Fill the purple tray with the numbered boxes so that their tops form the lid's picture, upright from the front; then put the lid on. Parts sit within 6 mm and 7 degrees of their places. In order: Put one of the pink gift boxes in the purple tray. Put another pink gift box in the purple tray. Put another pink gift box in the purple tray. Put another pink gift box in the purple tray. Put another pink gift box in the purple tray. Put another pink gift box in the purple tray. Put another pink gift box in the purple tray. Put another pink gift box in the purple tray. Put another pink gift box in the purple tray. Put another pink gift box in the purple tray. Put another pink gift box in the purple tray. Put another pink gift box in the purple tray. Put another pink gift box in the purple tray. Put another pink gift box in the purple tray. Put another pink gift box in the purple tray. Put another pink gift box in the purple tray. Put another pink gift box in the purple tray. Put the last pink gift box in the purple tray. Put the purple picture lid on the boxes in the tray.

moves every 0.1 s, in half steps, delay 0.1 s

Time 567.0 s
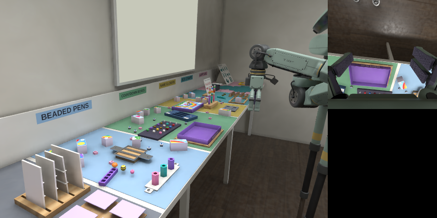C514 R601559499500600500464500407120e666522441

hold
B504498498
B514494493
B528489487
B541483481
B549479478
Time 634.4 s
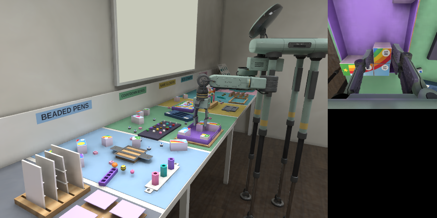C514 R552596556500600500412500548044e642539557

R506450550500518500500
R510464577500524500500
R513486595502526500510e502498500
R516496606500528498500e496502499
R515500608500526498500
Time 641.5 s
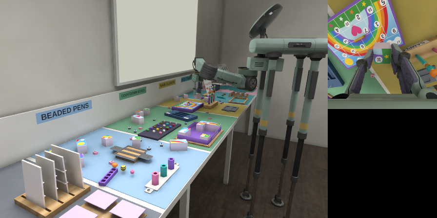C514 R566579693499600501583500556039e568528606

R481500390498520500500e566514405
R481502390498520500500e579494409
R483500390498520500500e582500418
R485500390498518500500e589494425
R485500392500518500500e590500433
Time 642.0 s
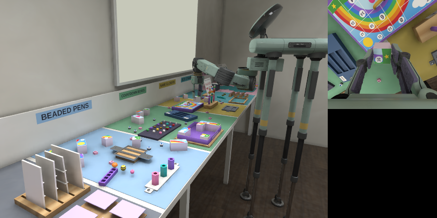C514 R561579663500600500592500539039e588533580

R487500391498520500500e590498441
R487500391498520500500e591494452
R487500391498520500500e585500459
R489500389498520500500e586492467
R489500389498520500500e581494472
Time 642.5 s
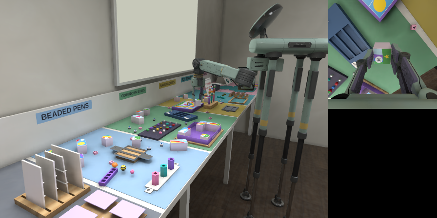C514 R557579632500600500598500521039e612533565

R491500389500520500500e572504479
R491500389500520500500e571492485
R493500392498520500500e560488491
R493500388498520502500
R493500388498520502500
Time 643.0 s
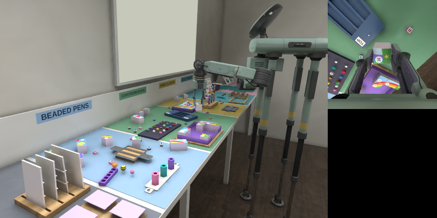C514 R555579602500600500600500503039e633531560

R495500392498520500500e535498497
R497500390498520500500e534482501
R497500390500520500500e526492500
R497500392500520500500
R497500390498520500500
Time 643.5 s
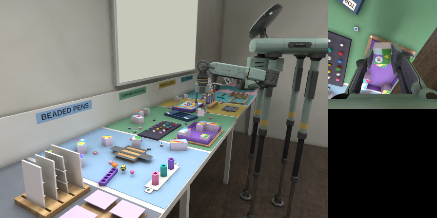C514 R555579571500600501599500484039e643532559

R499500391498520502500
R499500391498520502500
R499500389498520500500
R499500389498522500500
R501502393498522500500
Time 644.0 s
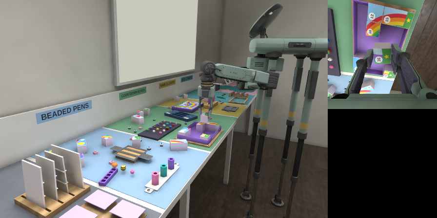C514 R555579541500600501594500466039e643535558

R502506407498520502500
R499512427498520502500
R498520459498512500500
R496524489
R496516501
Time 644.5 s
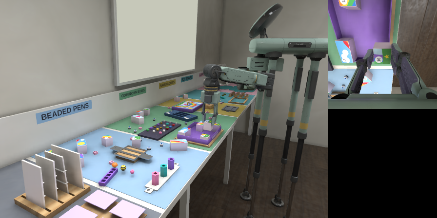C514 R556582521500600501588500452039e637536558

hold
hold
R500506500
R500518500
R500536500
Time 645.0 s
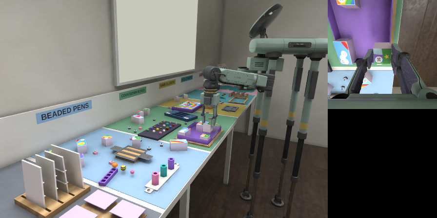C514 R556585522500600500588500452039e637538558

R500548500
R500550498
R501540496
R500528498
R500514500
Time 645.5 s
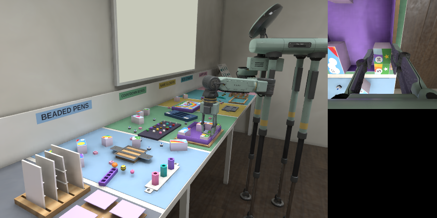C514 R556596521500600500588500452039e638543557

R500506500
hold
hold
R500502500500500500505
hold
hold
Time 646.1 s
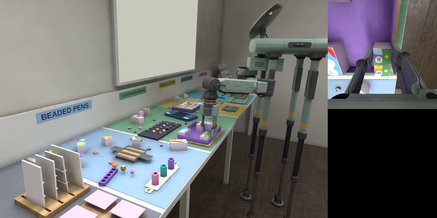C514 R556597521500600500588500452041e639544557

hold
R500490500
R500478502
R499464516
R498450538500496500500
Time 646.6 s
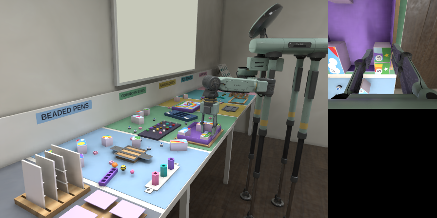C514 R556594522500600500588500452044e639543557

R500456565500492500500
R500476591500490500500
R499492607500490500510
R498500613502492500500
R498500613502492500500
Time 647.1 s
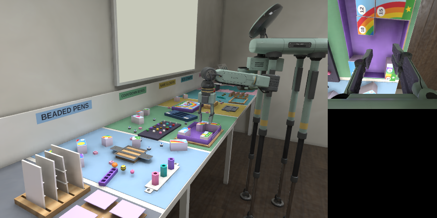C514 R556587544500600499591500459045e644538558

R499500609502492498500
R499502609502492498500
R498502613502492500500
R498500613502492500500
R496500613502490500500
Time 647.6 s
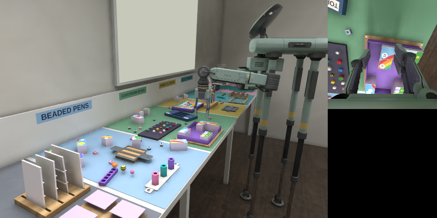C514 R555587574500600499594500466054e644537558

R496500613502490500500
R499500611502492498500
R499500611502492498500
R496502613502492500500
R496502613502492500500
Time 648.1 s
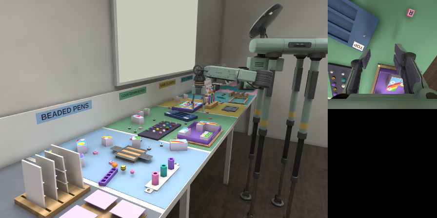C514 R555587604500600499597500474054e634533559

R498500613502492500500
R499498611502492500500
R499500611502492500500
R499500609500492500500
R499500611500492500500
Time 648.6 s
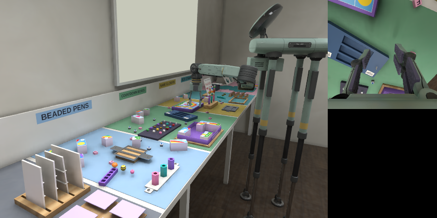C514 R554587635500600500598500481054e615528565

R497500611502492500500
R497500611502492500500
R499500611502490500500
R499500609502490500500
R499500609502492500500
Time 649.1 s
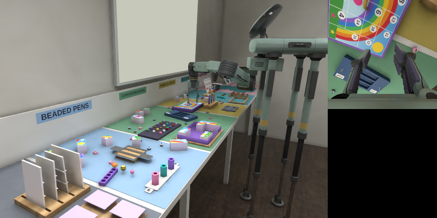C514 R553587665500600499599500490054e592522581

R499500611502492500500e422508583
R499500609502492500500e424528583
R497500611502492500500e433518593
R499500611500492502500e444500598
R499500611500492502500e456490600
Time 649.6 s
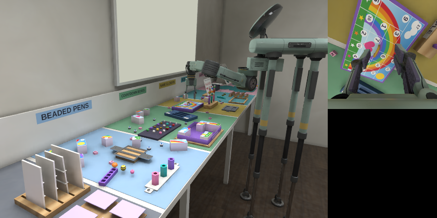C514 R553587695501600500600499498054e571523604

R499500611502492500500e464492602
R497500609502492500500e470500601
R497498609502492502500
R499498607502492502500
R499500611502492500500
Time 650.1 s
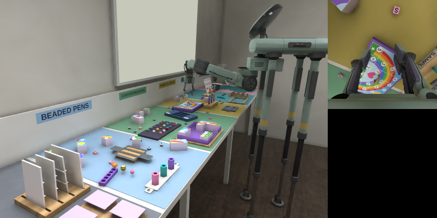C514 R552587725500600499600500506054e561522633

R497500611502492500500
R497500609502492502500
R499500611502492502500
R497500611502492500500
R497500611502492500500
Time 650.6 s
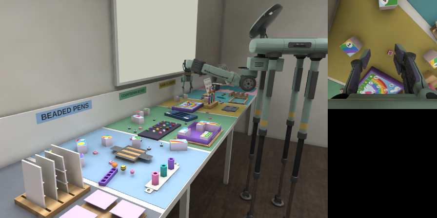C514 R552587756501600499599500514054e560524663

R496502601502492502500
R496506588502492502500
R495510568502492502500
R497510544502494502500
R497506520
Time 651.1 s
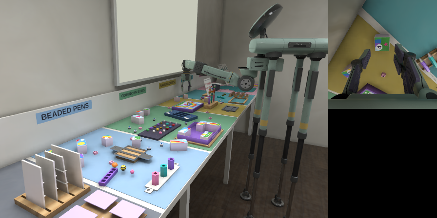C514 R552588779500600499598500521054e569530690

hold
hold
R498500500
hold
R498508498
R499520494
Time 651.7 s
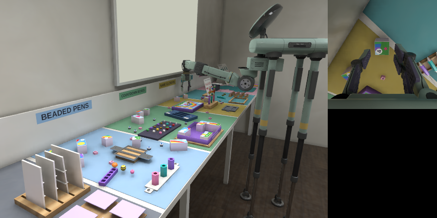C514 R551589781500600500598500522054e570530692

R499532494
R501538496
R500532500
R500522500
R500512500
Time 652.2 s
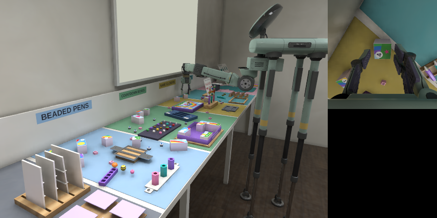C514 R551597780500600500598500522054e568534691

hold
hold
R500500500500500500482
hold
hold
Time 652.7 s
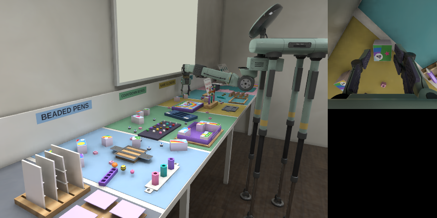C514 R551598780500600500598500522051e568535691

hold
hold
hold
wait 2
R500486500
R500468500
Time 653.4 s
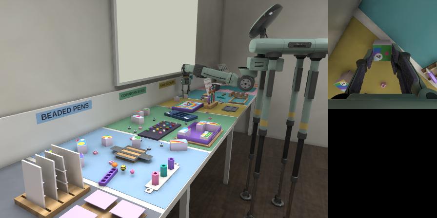C514 R551598780500600500598500522039e568535691

R501442492
R503428480500502500500
R503428454500506500500
R504444426498510498500
R505468404498510498500
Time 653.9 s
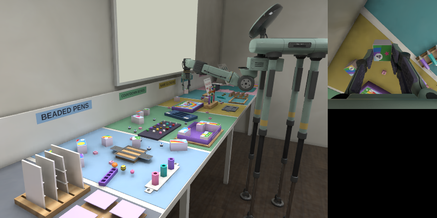C514 R552583775499600500598501519039e567526686

R507490392498510498500
R508500388498510498500
R507500390498510498500
R507502390498508498500
R508502388498508498500
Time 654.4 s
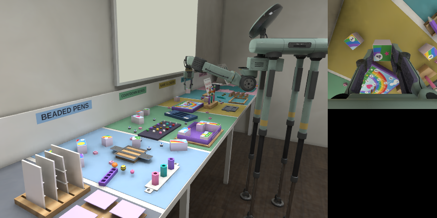C514 R554579747499600501599501510039e561520657

R509502392498510498500e498512394
R510502388498510500500e501528391
R507502392498508500500e509526394
R507500390498510498500
R507500392498510498500
